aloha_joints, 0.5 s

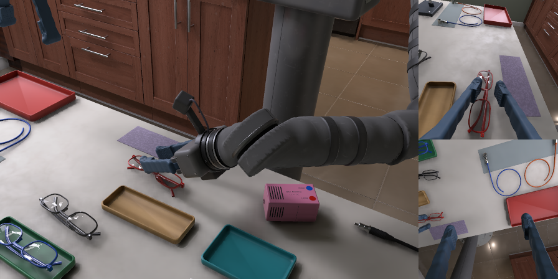R joints 85 48 -72 91 136 -133 91, 565 -303 239, 0 0 -100, 0 -100 0, 124. L joints 37 24 -45 86 -112 77 -83, 530 -29 42, -3 -84 -54, -100 4 0, 25. Camera 951 382 499, -67 -47 -58, -59 81 3
[0.645, 0.421, -0.789, 1.496, -1.953, 1.343, -1.455, 0.20, 1.489, 0.845, -1.249, 1.595, 2.373, -2.316, 1.587, 1.00]

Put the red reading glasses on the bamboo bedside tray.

[0.638, 0.417, -0.793, 1.477, -1.949, 1.333, -1.473, 0.20, 1.489, 0.845, -1.249, 1.595, 2.373, -2.316, 1.587, 1.00]
